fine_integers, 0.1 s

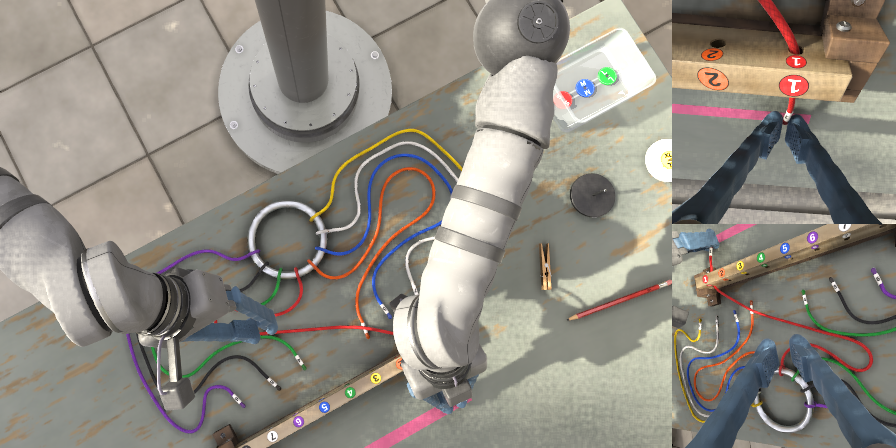R 665 -111 136, 24 45 -86, 31 -87 -37, 13. L 817 137 29, 48 15 -87, -25 97 3, 5. Camera 647 -3 877, -13 2 -99, 16 99 0
66545,-11100,13642,-26494,-3545,-4268,1300,81745,13687,2850,-3227,26050,1269,463

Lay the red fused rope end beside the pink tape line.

66532,-11119,13665,-26497,-3545,-4265,1300,84701,14724,2524,-3842,24117,1528,0
